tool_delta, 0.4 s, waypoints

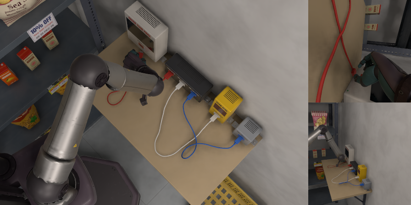R -72 1247 610, 23 64 73, -95 0 30, 13, tips 15 27 123, 16 67 124, 6 44 73, -10 40 65, -21 39 59. Camera 1275, 0 95 32, 100 0 0

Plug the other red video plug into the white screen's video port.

R507499521500500499504t500497501i500503501m500500501r500500501l500500501
